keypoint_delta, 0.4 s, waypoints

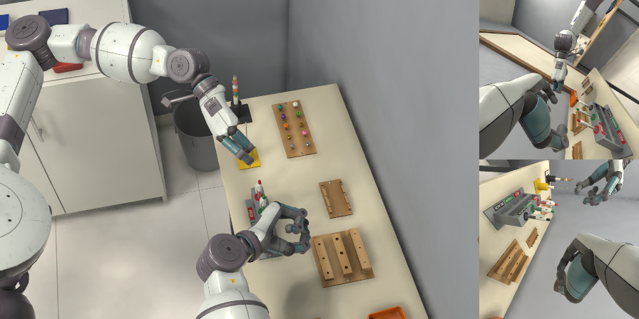R 113 1239 696, 89 46 1, 2 -5 100, 0, tips 24 49 132, 28 66 135, 9 55 85. L -24 1220 907, 56 79 -25, -24 44 87, 35, tips 23 -20 140, 23 -97 142, 9 -54 93. Base. Camera 2241, -3 81 59, 100 3 0

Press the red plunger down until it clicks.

R500500500500501496501500505t501502500i500499499m500500500 L555483500418528490436535493t500500500i500501500m500500500 B500500500
